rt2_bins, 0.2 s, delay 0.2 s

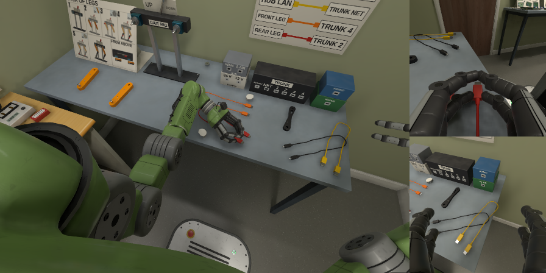R 543 -389 1010, 71 30 -64, 39 -92 0, 126, tips 18 -74 147, 18 74 147, -18 74 147, -18 -74 147. L 504 32 803, -32 -88 -36, -94 35 -1, 0, tips 18 4 144, 18 -5 145, -18 -13 145, -18 13 146. Base. Camera 99 23 1403, 50 19 -84, 35 -94 0

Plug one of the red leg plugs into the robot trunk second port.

0 128 128 128 128 128 128 0 128 128 128 128 128 128 128 128 128 128 128 128 129 128 152 128 129 154 255 128 128 128 128 128 128 128 128 128 128 128 128 128 128 128
